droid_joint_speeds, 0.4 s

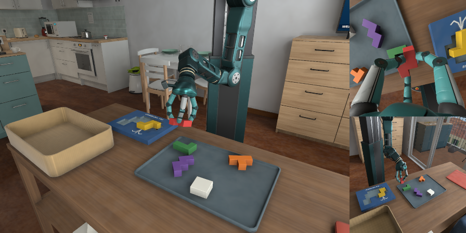R joints 49 1 121 37 -81 126, 390 -243 116, 25 -19 -95, -96 -17 -22, 47, tips 0 -13 152, 24 14 154, -48 27 153. Torso joints 695. Base. Camera 1151 -173 475, -90 -10 -42, -10 99 -2

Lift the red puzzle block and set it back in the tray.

[0.56, 0.30, -0.37, 0.20, -0.46, -0.49, 0.78, 0.000, 0.000, 0.000, 0.000, 0.000, 0.000, 0.000, 0.000, 0.000, 0.000, 0.000, 0.000, 0.000]
